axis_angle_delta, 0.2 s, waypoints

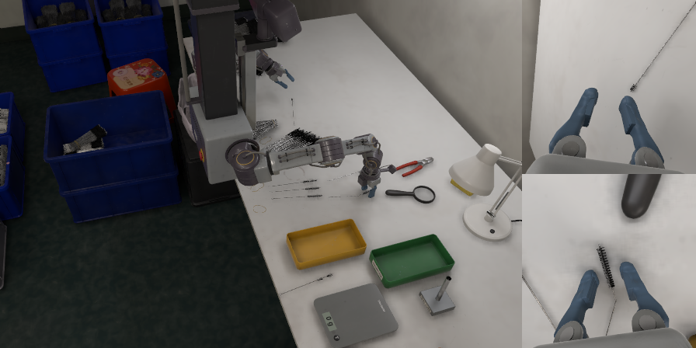R 518 -209 715, 9 1 -100, 17 -99 0, 28. L 421 441 800, 69 -25 -68, -71 0 -71, 28. Base. Camera -252 -1252 2058, 22 66 -72, 95 -30 1

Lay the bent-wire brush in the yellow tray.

right position: 0.0 0.0 -0.3; rotation: -0.24 -0.12 0.96 0.5; gripper: 0.8
left position: 0.0 0.0 0.0
